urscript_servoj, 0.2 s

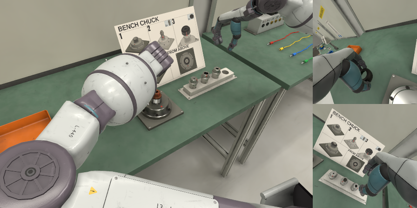R joints 134 40 -75 106 72 -86 54, 775 -68 211, 0 0 -100, 98 20 0, 45, tips 21 25 153, 30 91 155, 6 91 154. L joints 156 63 -116 118 67 -102 114, 694 407 88, 2 2 -100, -41 -91 -3, 49, tips 21 -23 153, 30 -93 154, 5 -93 155. Torso joints 282. Camera 111 528 669, 66 -30 -69, -39 -92 3
servoj([2.3474, 0.6956, -1.3157, 1.8509, 1.2530, -1.4965, 0.9371]) # right
rq_move(159) # right
set_thumb([0.021, 0.025, 0.153]) # right
set_index([0.030, 0.091, 0.155]) # right
set_middle([0.006, 0.091, 0.154]) # right
servoj([2.7174, 1.1048, -2.0179, 2.0531, 1.1707, -1.7810, 1.9956]) # left
rq_move(149) # left
set_thumb([0.021, -0.023, 0.153]) # left
set_index([0.030, -0.093, 0.154]) # left
set_middle([0.005, -0.093, 0.155]) # left
set_torso([0.282])

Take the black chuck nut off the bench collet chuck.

servoj([2.3472, 0.6959, -1.3160, 1.8502, 1.2534, -1.4966, 0.9362]) # right
rq_move(158) # right
set_thumb([0.021, 0.026, 0.154]) # right
servoj([2.6522, 1.2170, -1.9851, 2.0851, 1.0520, -1.6776, 1.8270]) # left
rq_move(181) # left
set_thumb([0.022, -0.049, 0.147]) # left
set_index([0.029, -0.077, 0.151]) # left
set_middle([0.006, -0.082, 0.152]) # left
